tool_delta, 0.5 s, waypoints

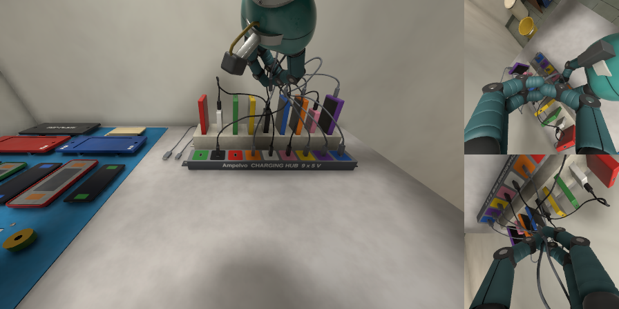R 75 38 315, 23 63 74, -75 -37 55, 0, tips 0 -6 144, 12 9 147, -12 -3 142. L 88 -60 318, 58 81 0, -62 45 -64, 0, tips 0 6 129, 12 -5 130, -12 -4 130. Base. Head 0 33. Camera 259, 0 54 84, 100 0 0

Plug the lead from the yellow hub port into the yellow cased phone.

R500501500t500528481i500473485m500485490 L500500499500500500514t500511501i500489501m500488501 B500501500 E500500
